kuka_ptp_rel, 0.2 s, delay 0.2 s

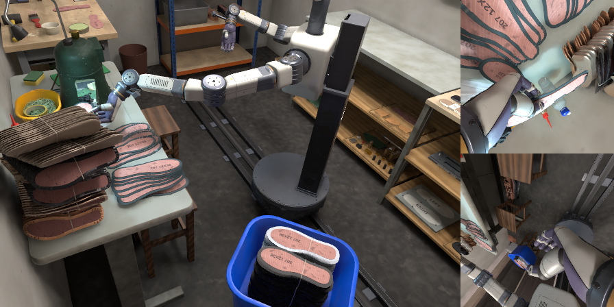R joints 59 39 -43 82 -65 95 -78, 534 -114 913, -41 91 2, 12 7 -99, 47, tips 15 16 125, 21 78 126, 4 78 125, -13 78 121, -28 80 109. L joints 80 53 -74 40 -148 58 54, 672 767 910, 52 85 4, 10 -11 99, 0, tips 15 -38 125, 21 -53 125, 4 -52 125, -13 -49 122, -28 -50 109. Torso joints 535. Base. Camera -250 1540 1706, 30 -70 -65, -90 -44 6

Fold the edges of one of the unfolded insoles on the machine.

R: GRIP(46.7)
L: PTP_REL {A1 -0.54, A2 1.67, A3 0.08, A4 2.69, A5 0.21, A6 0.41, A7 0.35}
